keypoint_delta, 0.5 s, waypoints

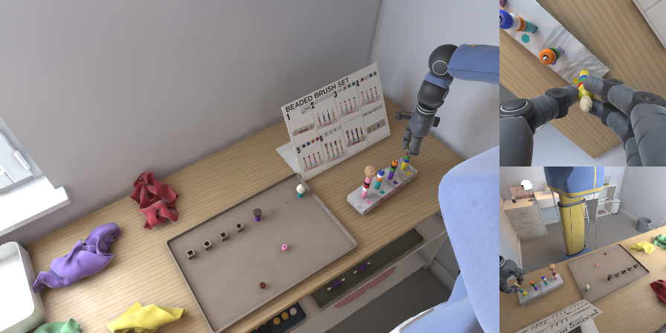R 481 1101 913, -1 100 0, 27 0 96, 4, tips 0 -15 175, 15 10 176, -15 14 177. Base. Camera 1258, -5 79 61, 100 6 0

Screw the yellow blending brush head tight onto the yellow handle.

R502498501492500494506500506t500495499i500505500m500504500 B500500500
